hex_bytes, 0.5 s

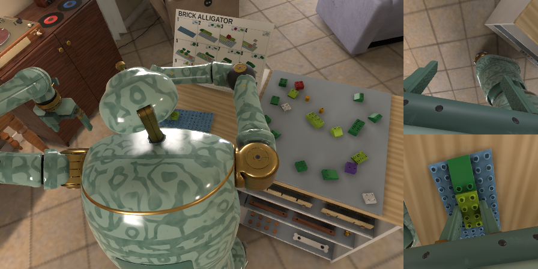R -220 828 684, -1 100 1, 23 0 97, 30. L -510 661 516, 0 100 0, 100 0 -5, 110. Base. Camera 857, -9 82 56, 99 11 0

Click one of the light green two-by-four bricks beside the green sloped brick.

7F68078AF800800800FED800800800800800800000800800800
